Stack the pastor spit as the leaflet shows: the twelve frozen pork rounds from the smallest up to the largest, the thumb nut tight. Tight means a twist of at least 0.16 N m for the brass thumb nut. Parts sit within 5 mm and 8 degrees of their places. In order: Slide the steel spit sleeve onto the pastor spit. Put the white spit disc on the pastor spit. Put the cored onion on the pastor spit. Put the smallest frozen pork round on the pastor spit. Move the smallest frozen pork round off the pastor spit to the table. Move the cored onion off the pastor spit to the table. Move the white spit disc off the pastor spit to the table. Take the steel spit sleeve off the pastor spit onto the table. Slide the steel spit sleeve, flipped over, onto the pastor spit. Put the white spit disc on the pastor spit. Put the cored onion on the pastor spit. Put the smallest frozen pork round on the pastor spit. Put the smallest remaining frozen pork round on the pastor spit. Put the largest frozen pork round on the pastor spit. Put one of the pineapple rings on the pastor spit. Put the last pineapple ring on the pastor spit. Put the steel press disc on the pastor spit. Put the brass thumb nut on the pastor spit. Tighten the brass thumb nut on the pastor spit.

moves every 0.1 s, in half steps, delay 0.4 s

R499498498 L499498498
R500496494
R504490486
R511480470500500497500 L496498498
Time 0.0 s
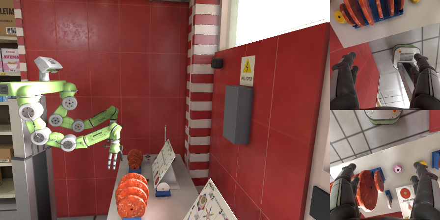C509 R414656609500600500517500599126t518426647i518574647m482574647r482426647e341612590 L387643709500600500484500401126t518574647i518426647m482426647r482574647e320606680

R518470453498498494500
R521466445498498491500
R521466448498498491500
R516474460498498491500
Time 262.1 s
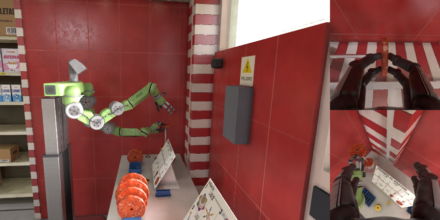C509 R502573692545577546571500430126t518426647i518574647m482574647r482426647e410560635 L495622750563497578499400497008t519511646i518487646m482487646r482511645e378616702

L497516500
L497522500500500500500t500477487i500536477m500534479r500467480
L497532500498500501500t500492497i500514495m500513495r500488495
L497542497497500503500t500501500i500500501m500500501r500500501
L497560500489500509500t500501500i500499500m500499500r500501500
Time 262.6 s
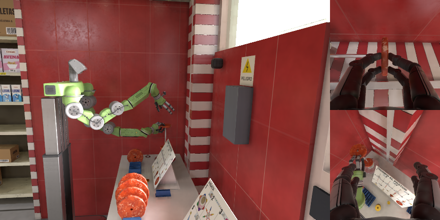C509 R502573692545577546571500430126t518426647i518574647m482574647r482426647e410560635 L495624749563497578499400497008t519511646i518487646m482487646r482511645e378616702

L500572500480500517500t500498499i500500499m500501499r500498499
L500576503473500521500t500499499i500500499m500501499r500499499
L500574503471500522500t500501499i500499499m500499499r500500499
L500574503471500525500t500507500i500495500m500494500r500506500
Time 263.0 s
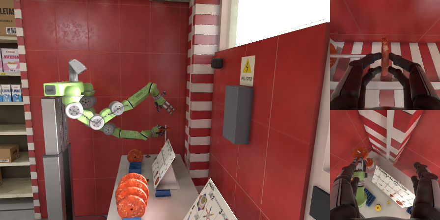C509 R502573692545576546571500430126t518426647i518574647m482574647r482426647e410560635 L495632749563500578501400499012t519514647i518486647m482486647r482514647e379617702

L501576502473500523500t500504500i500497500m500496500r500504499
L501574502476500518500t500505501i500495500m500495501r500506500
L498566501484500512500i500496500
L497548500492500507500
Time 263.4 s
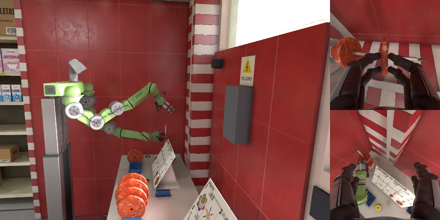C509 R502573692545576546571500430126t518426647i518574647m482574647r482426647e410560635 L495647750561521576514402516014t519514646i518484646m482485646r482514646e381616703

L496532498t500501500i500499500r500501501
L493516492i500502500
L490508488
L488504486
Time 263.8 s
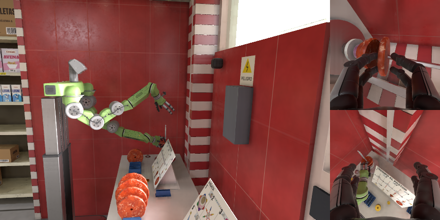C509 R502573692545576546571500430126t518426647i518574647m482574647r482426647e410560635 L496666751557541571527409532027t519520647i518477647m482479647r482520646e386613704

L487506488
L487508488
L487508485i500502500
L480500477
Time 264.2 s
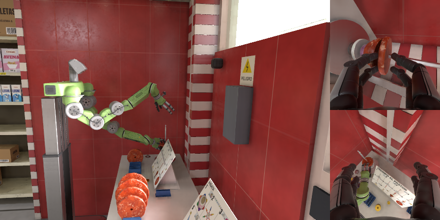C509 R502573692545577546571500430126t518426647i518574647m482574647r482426647e410560635 L495670749557542571527409532027t519521646i518478647m482478647r482521647e387614704

L474494470i500501500
L472488471m500501500
L479482476
L488486486500500500500
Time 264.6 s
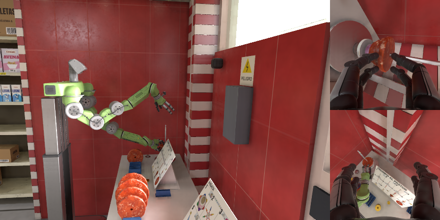C509 R502573692545577546571500430126t518426647i518574647m482574647r482426647e410560635 L492671746557542571527409532026t519521646i518479647m482478647r482521647e385616703

hold
hold
hold
L497498500
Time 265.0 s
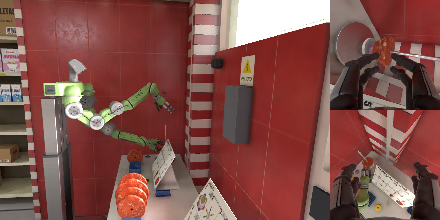C509 R502573692545576546571500430126t518426647i518574647m482574647r482426647e410560635 L488669741557542571527409532025t519521646i518479647m482479647r482521647e379617701

hold
L493496495497500500500
L490492485492500497500
L480490464485500495500t500499500i500501500m500501500r500499500
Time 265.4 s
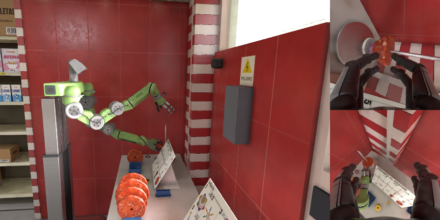C509 R502573692545577546571500430126t518426647i518574647m482574647r482426647e410560635 L488669741557542571527409532025t519521646i518479647m482479647r482521647e379617701

L465492438478500493500
L455492417474502491500
L451494405474502491500
L449498401474500491500
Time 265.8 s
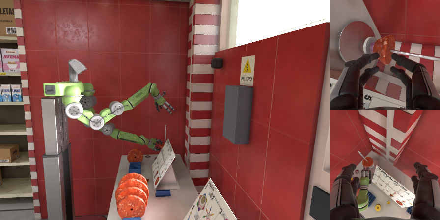C509 R502573692545577546571500430126t518426647i518574647m482574647r482426647e410560635 L487668739558544569526410536025t519521646i518479647m482479647r482521647e377617701

L449502401474500491500
L452502401475500492500
L452502401476500494500
L451504400476500494500
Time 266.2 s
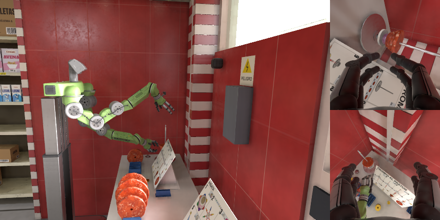C509 R502573692545577546571500430126t518426647i518574647m482574647r482426647e410560635 L477667720561552559521417552024t519520646i518480647m482480647r482520647e366618698

L451504400475500492500
L451504400475500492500
Re503502500 L451506400476500494500e481492490
Re503504500 L451506400478500493500e484492490
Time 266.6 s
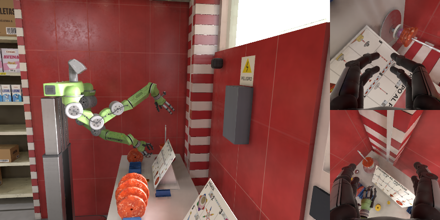C509 R502573692545577546571500430126t518426647i518574647m482574647r482426647e411560635 L467668699565558549516427566023t519520646i518480647m482480647r482520647e356618696

L452506401478500493500
L451508400476502494500
L452508398475502492500
L452508398475500492500
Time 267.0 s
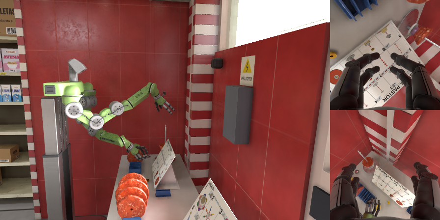C509 R502573692545576546571500430126t518426647i518574647m482574647r482426647e411560635 L459669680568562540513437577023t519520646i518480647m482480647r482520647e350618694

L452508398478500493500
L452508398478502493500
L452508398475502492500
L454508400475502492500
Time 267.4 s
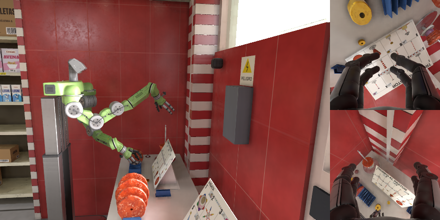C509 R502573692545577546571500430126t518426647i518574647m482574647r482426647e411561635 L448671656572564527510452587023t519520646i518480647m482480647r482520647e347618692

L454508400475502492500
L454510400475502492500
L454512400474500494500
L457510400472502492500
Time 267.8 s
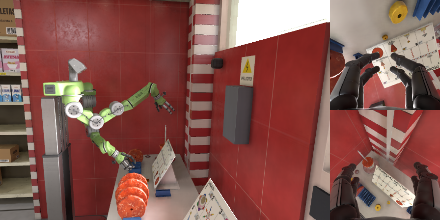C509 R502573692545577546571500430126t518426647i518574647m482574647r482426647e411560635 L438672634576563516507467594023t519520646i518480647m482480647r482520647e347619687

L458510402471502491500
L463512411471502491500
L472512424472502492500
L482512445476502494500
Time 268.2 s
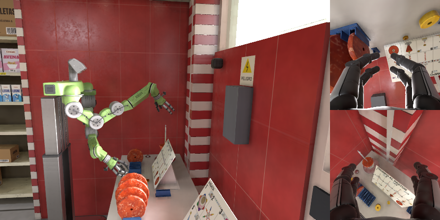C509 R502573692545577546571500430126t518426647i518574647m482574647r482426647e411560635 L429675613580560505506484599023t519520646i518480647m482480647r482520647e347620678

L493510467482502494500
L498506486488502495500
L499502496493502498500
hold
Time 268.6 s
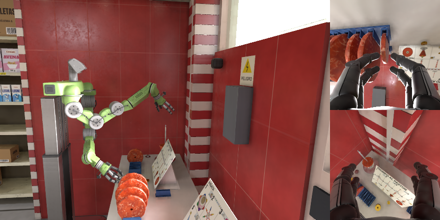C509 R502573692545576546571500430126t518426647i518574647m482574647r482426647e411560635 L422677594584555493506503600023t519520646i518480647m482480647r482520647e346621669

hold
hold
hold
hold
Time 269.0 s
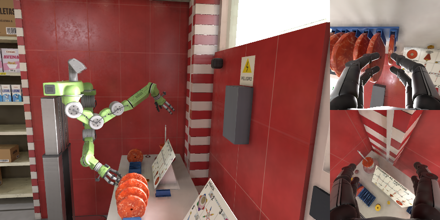C509 R502573692545576546571500430126t518426647i518574647m482574647r482426647e411560635 L422679591585552489507511599023t519520646i518480647m482480647r482520647e346622667

L500500503
hold
L500498503
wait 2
L510506502
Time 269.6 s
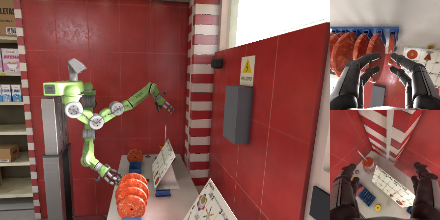C509 R502573692545576546571500430126t518426647i518574647m482574647r482426647e411560635 L422679591585552488507511599023t519520646i518480647m482480647r482520647e346622668

L521512506
L535520510
L544526515
L542524512
L532520507
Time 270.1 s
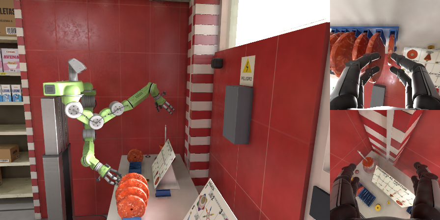C509 R502573692545576546571500430126t518426647i518574647m482574647r482426647e411560635 L423679591585552488507511599023t519520646i518480647m482480647r482520647e347622668

L524514503
L518512503t500498500i500502500m500502500r500498500
L514508504t500496499i500506498m500507498r500493498
L508506501t500490496i500515494m500516494r500484494
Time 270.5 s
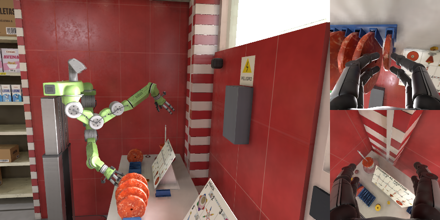C509 R502573692545576546571500430126t518426647i518574647m482574647r482426647e411560635 L432684593585552489507511599023t519520646i518480647m482480647r482520647e350622666

Lt500485494i500522491m500522491r500478491
Lt500503502i500496502m500496502r500504502
L498498501i500494503m500494502r500505502
Lt500505502i500493503m500493502r500505502
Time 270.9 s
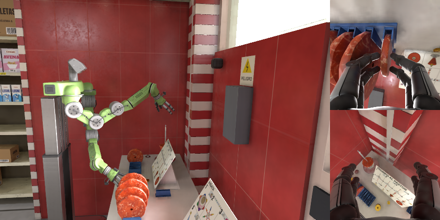C509 R502573692545576546571500430126t518426647i518574647m482574647r482426647e411561635 L437687594585552488507511599019t519518646i518482646m482482646r482518646e353622664

Lt500499501i500500501m500501501r500502501
L501500502t500494500i500505500m500504500
L504502502499500498500i500507500m500506500r500499500
Lt500493499i500506499m500506499
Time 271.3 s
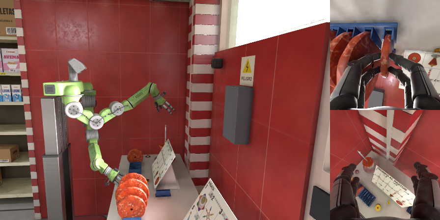C509 R502573692545576546571500430126t518426647i518574647m482574647r482426647e411561635 L437687594585552488507511599016t519517646i518484646m482484646r482516646e353622664

Lt500497499i500503499m500502499r500497499
Lt500485493i500520490m500519491r500480491
Lt500473485i500536478m500535479r500464480
Lt500466478i500545467m500543469r500458471
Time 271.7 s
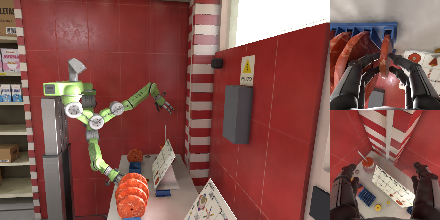C509 R502573692545576546571500430126t518426647i518574647m482574647r482426647e411560635 L438688594585552488507511599013t519514647i518485647m482485647r482518647e354622664

L497496500r500460473
L492488499
L486474499t500468480
L482454500502500499500i500545467
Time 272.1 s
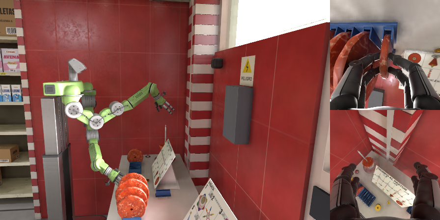C509 R502573692545576546571500430126t518426647i518574647m482574647r482426647e411561635 L438688594585552488507511599009t519512646i518487646m482488646r482512645e354622664

L484438506503500497500
L507434523510500494500
L533438545519498492500
L548438562525496489500
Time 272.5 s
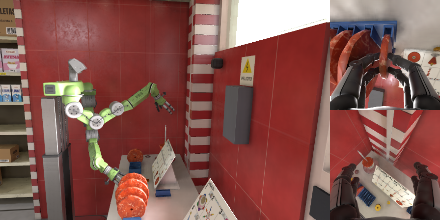C509 R502573692545576546571500430126t518426647i518574647m482574647r482426647e411561635 L436685594585552489507511599008t519511646i518487646m482488646r482512645e353622665

L548436572526496488500
L545436577529496488500
L541438581531496490500
L539440582529494491500
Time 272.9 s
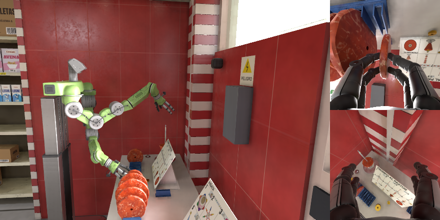C509 R502573692545576546571500430126t518426647i518574647m482574647r482426647e411561635 L440672601587550494507500600008t519511646i518487646m482488646r482512645e351621670

L539442582529492491500
L539444582529492494500
L539446585530494495500
L539448588530492495500
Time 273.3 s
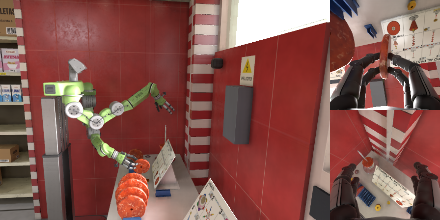C509 R502573692545576546571500430126t518426647i518574647m482574647r482426647e411561635 L449660615590544504505481598008t519511646i518487646m482488646r482512645e351620677

L537450589529492497500
L537450589529492497500
L534452589528490499500
L536454591528490499500
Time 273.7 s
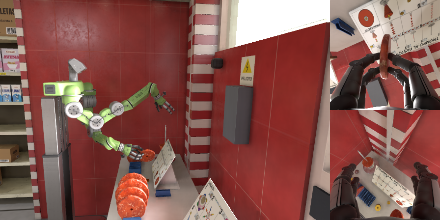C509 R502573692545576546571500430126t518426647i518574647m482574647r482426647e411561635 L459647636591538518499458591008t519511646i518487646m482488646r482512645e352618683

L536454591530490501500
L534456592528490502500
L534458592528490502500
L533458593528490502500
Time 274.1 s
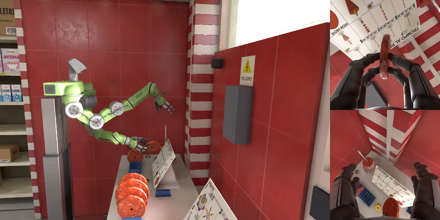C509 R502573692545576546571500430126t518426647i518574647m482574647r482426647e411561635 L467637656589532531494440580008t519511646i518487646m482488645r482512645e353617687

L533460593527488503500
L532462596528488505500
L532464596528488508500
L531466595528488508500
